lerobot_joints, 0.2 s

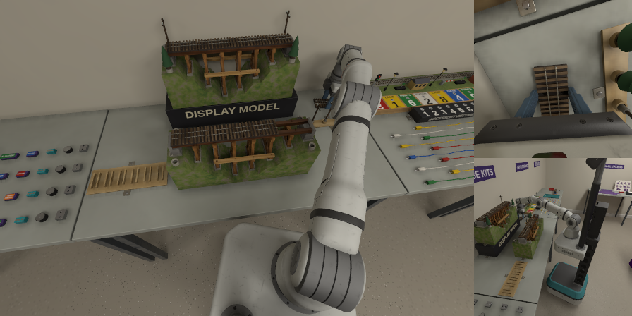R joints 10 72 35 1 73 72, 807 -126 15, 0 1 -100, -99 -14 0, 58. Torso joints 503. Base. Head 10 57. Camera -7 162 672, 54 10 -84, 17 -98 0
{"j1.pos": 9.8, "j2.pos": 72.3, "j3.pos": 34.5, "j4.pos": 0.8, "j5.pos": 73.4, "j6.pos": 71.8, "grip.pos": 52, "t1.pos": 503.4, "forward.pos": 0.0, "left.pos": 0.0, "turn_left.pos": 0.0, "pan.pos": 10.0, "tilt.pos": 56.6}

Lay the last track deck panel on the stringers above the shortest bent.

{"j1.pos": 9.7, "j2.pos": 71.0, "j3.pos": 35.4, "j4.pos": 0.8, "j5.pos": 73.7, "j6.pos": 71.8, "grip.pos": 45, "t1.pos": 503.5, "forward.pos": 0.1, "left.pos": 0.0, "turn_left.pos": 0.0, "pan.pos": 9.9, "tilt.pos": 56.6}
